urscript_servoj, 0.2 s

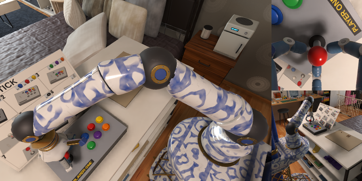R joints -22 54 36 70 -31 66 -46, 494 384 904, 0 0 -100, -27 96 0, 39, tips 0 -28 132, 23 13 133, -24 14 133. Torso joints 525. Base. Camera 205 365 1505, 36 -50 -79, -80 -60 3
servoj([-0.3889, 0.9408, 0.6211, 1.2148, -0.5392, 1.1461, -0.8114])
rq_move(185)
set_thumb([0.000, -0.028, 0.132])
set_index([0.023, 0.013, 0.133])
set_middle([-0.024, 0.014, 0.133])
set_torso([0.525])
set_base([0.000, 0.000, 0.0000])

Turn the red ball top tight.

servoj([-0.3496, 0.9679, 0.7055, 1.2121, -0.6152, 1.1719, -1.2351])
set_index([0.024, 0.014, 0.133])
